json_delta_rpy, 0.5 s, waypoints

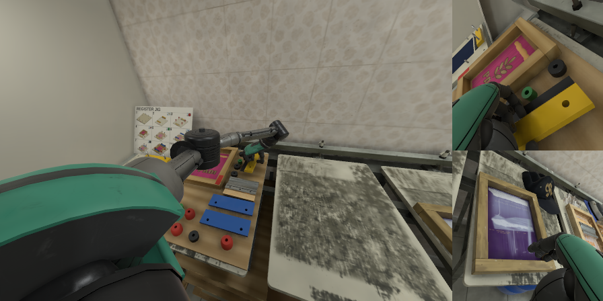R 451 -327 958, 0 -1 -100, 100 0 0, 96, tips 15 -12 123, 21 106 124, 4 106 125, -13 107 122, -28 104 102. L 552 442 838, -1 0 -100, 42 -91 0, 20, tips 17 -22 107, 17 -70 108, 6 -44 67, -10 -40 60, -21 -39 54. Base. Head 48 29. Camera 91 68 1307, 52 65 -55, 74 -67 -9

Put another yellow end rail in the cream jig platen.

{"right": {"position": {"x": -0.3, "y": -0.4, "z": -0.5}, "rotation": {"roll": 0.5, "pitch": 0.2, "yaw": 0.1}, "thumb": {"thumb_x": -0.1, "thumb_y": 0.1, "thumb_z": 0.0}}, "left": {"position": {"x": -57.9, "y": 25.4, "z": 60.0}, "rotation": {"roll": 0.2, "pitch": -0.3, "yaw": -12.1}, "grip": 0.06, "thumb": {"thumb_x": -0.1, "thumb_y": -10.9, "thumb_z": -3.1}, "index": {"index_x": 1.9, "index_y": 12.6, "index_z": -5.3}, "middle": {"middle_x": 0.0, "middle_y": 0.0, "middle_z": -3.5}, "ring": {"ring_x": 0.0, "ring_y": -1.2, "ring_z": -2.6}, "little": {"little_x": -0.1, "little_y": -1.0, "little_z": -2.4}}, "base": {"forward": -0.3, "left": 0.5, "turn_left": 0.0}, "head": {"pan": -0.1, "tilt": 0.0}}
